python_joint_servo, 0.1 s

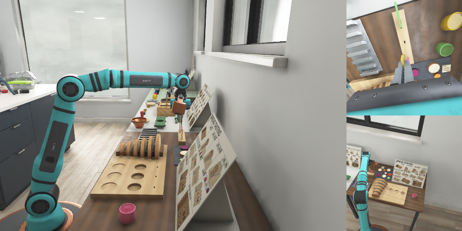R joints 2 14 79 0 86 109, 804 -25 131, 0 0 -100, 93 -36 0, 3. Base. Camera 318 -1196 520, 34 90 -27, 94 -35 1
arm.servo_j([0.035, 0.247, 1.381, 0.001, 1.507, 1.906])
arm.gripper.move(0.003)
base.move(0.000, 0.000, 0.000)

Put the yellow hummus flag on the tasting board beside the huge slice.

arm.servo_j([0.112, 0.182, 1.467, -0.001, 1.487, 1.830])
arm.gripper.move(0.000)
